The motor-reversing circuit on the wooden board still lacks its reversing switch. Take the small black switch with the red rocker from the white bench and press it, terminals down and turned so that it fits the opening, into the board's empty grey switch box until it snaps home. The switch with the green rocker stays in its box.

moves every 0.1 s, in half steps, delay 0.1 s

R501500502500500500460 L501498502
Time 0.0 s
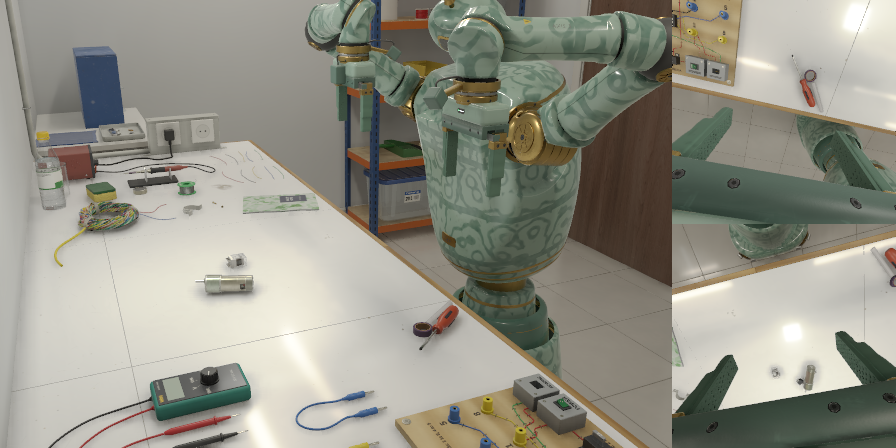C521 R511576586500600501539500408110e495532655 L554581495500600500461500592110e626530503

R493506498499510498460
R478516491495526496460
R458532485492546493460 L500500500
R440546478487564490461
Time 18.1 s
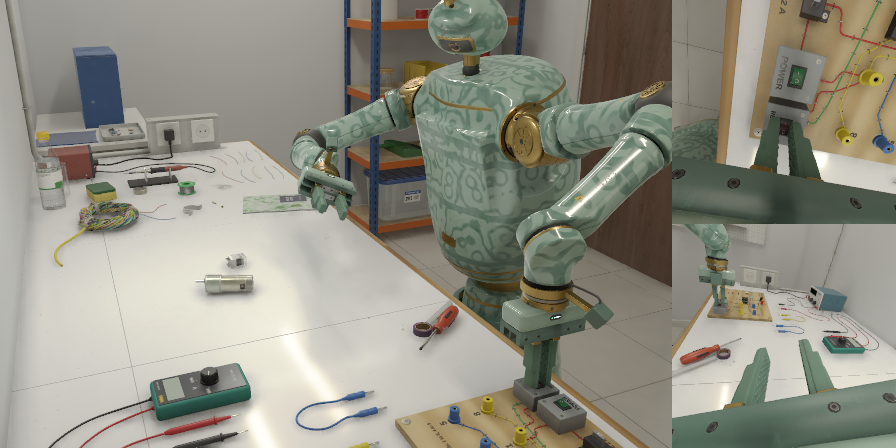C521 R501609544514515402410460481034e484606670 L574643453500600499408499462011e625552491

hold
L501498502
L501496502
L501496502500500500496
L501496502500500500497
hold
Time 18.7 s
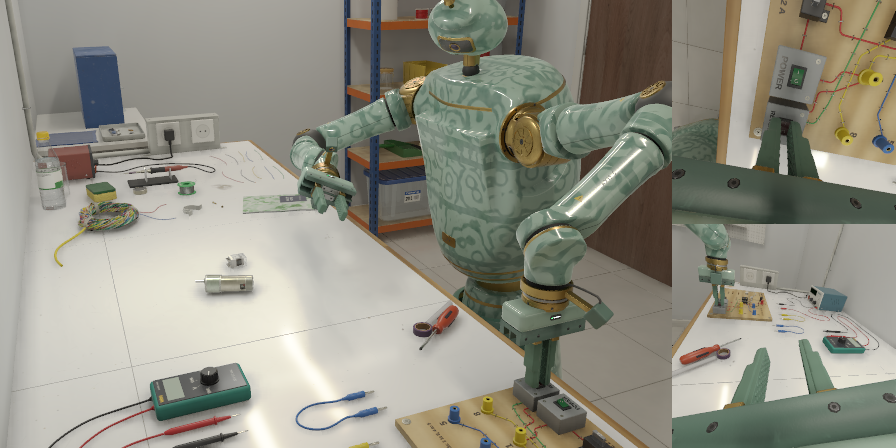C521 R501609544514515402410460481034e484607670 L574643453500600499408499462009e625552491

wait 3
L501498502500500500521
hold
L503490500
R500500500 L502478499
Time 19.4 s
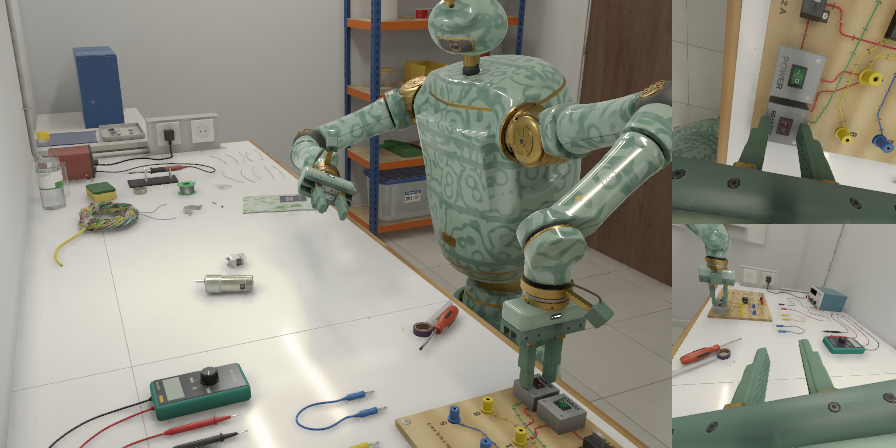C521 R501609544514515402410460481034e484607670 L574643453500600499408499462030e626551491

L500456500
L498440501
L500432503
L501438502
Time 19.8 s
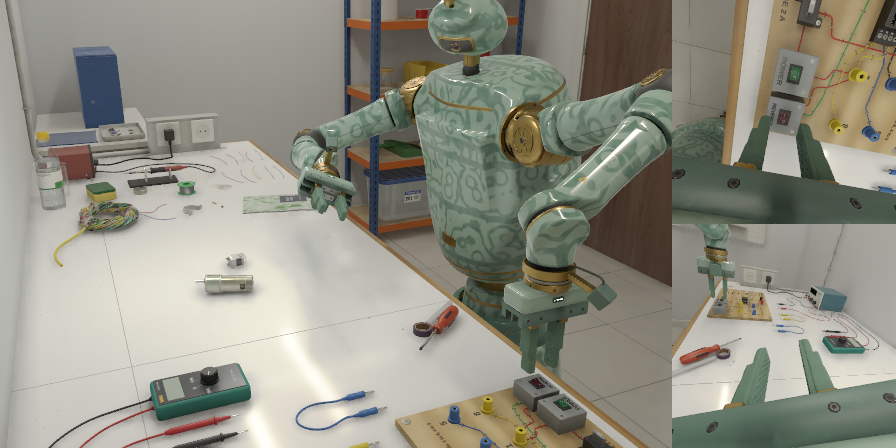C521 R501609544514515402410460481034e484606670 L574633453500600498408499462030e626544494

L500450500
L502464499
L500482500
L501494502
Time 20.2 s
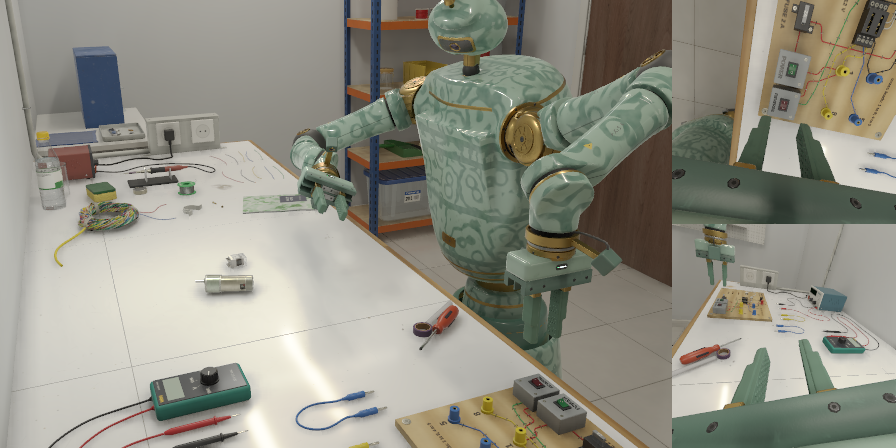C521 R501609544514515402410460481034e484606670 L574623453500600499408499462030e627540496

hold
hold
hold
hold
